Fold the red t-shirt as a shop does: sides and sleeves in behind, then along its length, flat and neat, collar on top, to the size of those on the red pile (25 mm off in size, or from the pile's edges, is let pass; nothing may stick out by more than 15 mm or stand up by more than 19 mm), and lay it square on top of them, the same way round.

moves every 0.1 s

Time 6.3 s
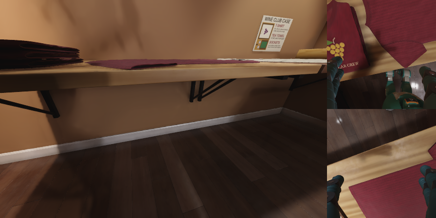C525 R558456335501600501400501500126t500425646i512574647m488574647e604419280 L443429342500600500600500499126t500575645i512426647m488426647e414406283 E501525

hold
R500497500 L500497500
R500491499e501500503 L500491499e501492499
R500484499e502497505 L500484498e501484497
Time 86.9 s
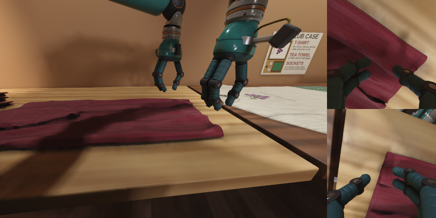C522 R533520308495600499409495458037t500473645i512526647m488526647e601452272 L504519349495600498584505554037t500528645i512474647m488473646e442452316 E515522

R495503501500509501500 L519504505500513501500
R495503501500509501500 L518504505499513501500
R496503501500508501500 L517504504499512501500
R496503501500508501500 L516504504500511500500
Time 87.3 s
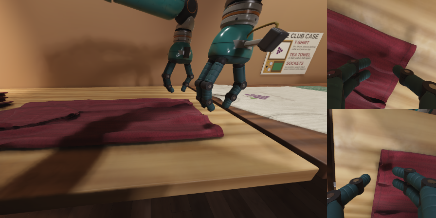C522 R531521308493600499405494471037t500473645i512526647m488526647e600453273 L512520351493600498593507537037t500528645i512474647m488473646e452455316 E515522

R496503501499508501500 L515504503500511500500
R496503501499507501500 L514504502500510501500
R497503501500507501500 L513504502500509501500
R497503501500506500500 L512504502500509500500
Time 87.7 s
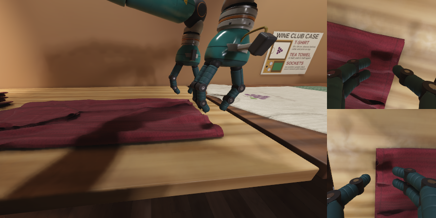C522 R529522308492600499402492482037t500473645i512526647m488526647e599454273 L519522352492600499597508522037t500528645i512474647m488473646e460457314 E515522

R497503500500506500500 L511504501500508500500
R497503500500505501500 L510503500500507501500
R498503500499504501500 L509503500500506501500
R499501501500503500500 L506502500500504500500
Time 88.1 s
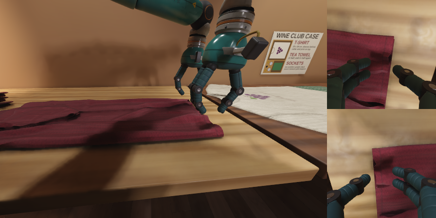C522 R528524309491600499401491489037t500473645i512526647m488526647e598454274 L523524353491600499599509511037t500528645i512474647m488473646e466459313 E515522

R499500500500501500500
hold
hold
R500503500 L499502501
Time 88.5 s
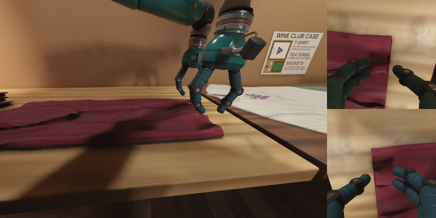C522 R528524309491600499401491490037t500473645i512526647m488526647e598454274 L524524353491600499599509510037t500528645i512474647m488473646e466459313 E515522

R499505499 L498505501
R498507499 L498507501
R498508499 L498508501
R499510499 L498509501
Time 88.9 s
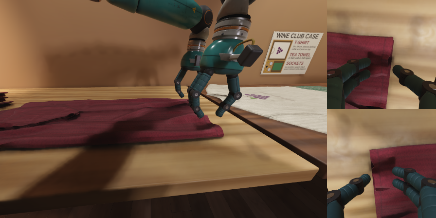C522 R527526308491600499401491490037t500473645i512526647m488526647e598456274 L523527353491600499599509510037t500528645i512474647m488473646e466460313 E515522

R500510498 L498510501
R500510499 L499511501
R500511500 L500511500
R500510500 L500510500
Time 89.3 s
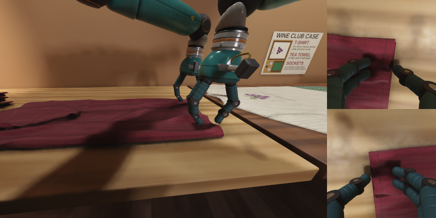C522 R527531308491600499401491490037t500473645i512526647m488526647e598459275 L522531353491600499599509510037t500528645i512474647m488473646e466463313 E515522

R500509500 L500508500
R500508500 L500507500
R500506500 L500506500
R500504500 L500504500
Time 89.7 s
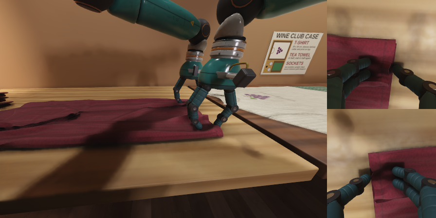C522 R527534308491600499401491490037t500473645i512526647m488526647e598460275 L522534354492600500599508510037t500527645i512474646m488473646e466464313 E515522

hold
Rt500500501
hold
Rt500503501i500496500m500496500 Lt500497501i500504500m500504500
R499504500500500501500t500504500i500495500m500495500 L498504500499500501500i500505500m500505500
R497504500500500502500t500505500 L497504500499500502500t500496500
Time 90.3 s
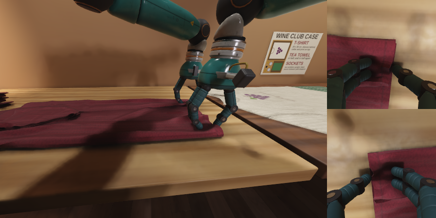C522 R527534308491600500401491490033t500474645i512524647m488524647e597460275 L522534354492600499599508510033t500526646i512476647m488476646e466464314 E515522

R497504500499500503500t500505500i500495500m500495500 L496504500499500503500t500495500i500505500m500505500
R496504499499500503500t500505500i500495500m500495500 L495504500499500504500t500494500i500505500m500505500
R496504499499500503500t500505500i500495500m500495500 L495504500499500504500i500505500m500505500
R496504499499500504500i500495500m500495500 L496504500500500504500t500495500i500505500m500505500
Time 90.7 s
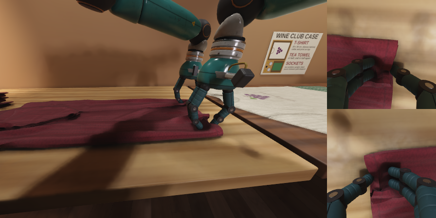C522 R525534308488599499401488491023t500478645i512519647m488519647e598461275 L521534354488599499599512509024t500522646i512481647m488481647e467464313 E515522

R496504500t500504500i500495500m500495500 L495505499t500495500i500505500m500505500
R496504500500500503500t500504500i500495500m500495500 L495505500499500503500t500495500i500505500m500505500
R496504499500500503500t500504500i500495500m500495500 L495504500499500504500t500495500i500505500m500505500
R497504499499500503500t500504501i500495500m500495500 L495504500499500504500t500495500i500505500m500505500
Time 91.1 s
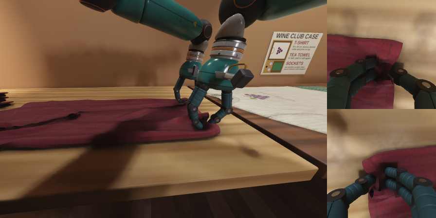C522 R524534308484599499402484491014t500482645i512513647m488513647e599462274 L520534353484599499598516509014t500517645i512486647m488486647e468464313 E515522

R497504500499499503500t500503501i500495500m500495500 L495505500499500503500t500495500i500505500m500505500
R496504500499499503500t500503501i500495500m500495500 L495505500500500503500t500495500i500506500m500505500
R496504499499500503500t500504501i500494500m500495500 L495504500500500504500t500496500i500506500m500505500
R497504499499500503500t500504500i500494500m500495500 L495504500t500496500i500506500m500505500
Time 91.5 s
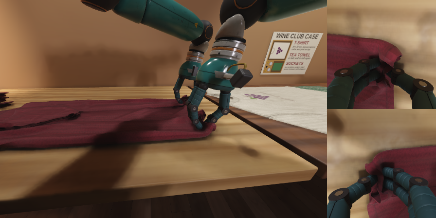C522 R523534308481598499402481490006t500486646i512509647m488509647e599463274 L519534353481598499598519509005t500513645i512491647m488490647e469464312 E515522

R498504499t500505500i500494500m500494500 L497504500499500502500t500495500i500506500m500506500
R498505499500500501500t500501500i500493499m500493499 Li500507499m500506499
Ri500492499m500493499 Lt500500499i500507499m500507499
Rt500506498i500493497m500494497 Lt500500499i500503499m500508499
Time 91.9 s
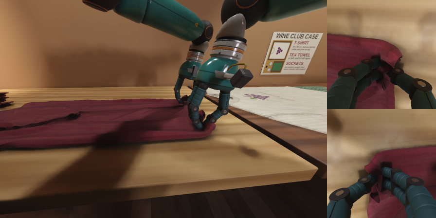C522 R523533308480598499403480490004t500485646i512506648m488506648e600463274 L518533353480598498598520509003t500514646i512493648m488493648e470464312 E515522

Rt500517493i500486493m500487494 Lt500493497i500507497m500506497
Rt500527486i500479488m500480489 Lt500481492i500514493m500513493
Rt500529484i500477487m500478487 L499505500t500472486i500521489m500519489
Lt500471484i500523487m500522488
Rm500478488
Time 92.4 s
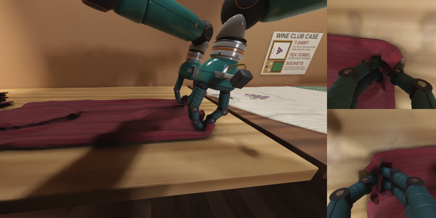C522 R522534308480598499403480490001t500487645i512505647m488505647e600463274 L518534353480598498597520509001t500512645i512494647m488494647e470464312 E515522

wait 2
R500503500 L499504500
R498499499 L498499500500500499500
R496494499500500498500 L496494500500500498500
R495488500500500497500 L495488500500500497500
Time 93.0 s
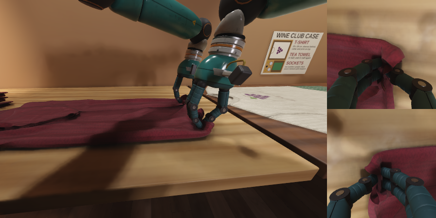C522 R521532307481598499402481490001t500487645i512505647m488505647e599462274 L517532353481598498598519509001t500512645i512494647m488494647e467463313 E515522

R494484500500500497500 L494484500500500497500
R492482499500500496500e490485505 L493482500500500496500
R491481499500500496500e486482506 L492481499500500496500e478484503
R489481499500500496500 L490481499500500496500
